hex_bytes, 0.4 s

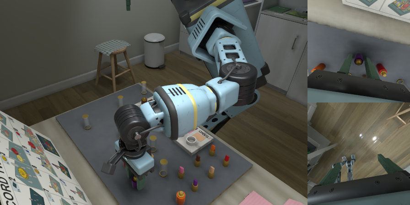R -145 369 1461, 0 100 0, -6 0 100, 110. L -48 573 419, 1 100 1, -62 -1 78, 38. Base. Camera 614, 0 59 81, 100 0 0

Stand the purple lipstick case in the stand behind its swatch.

8008008008008008000007FF7FF802811808802FF5800800800
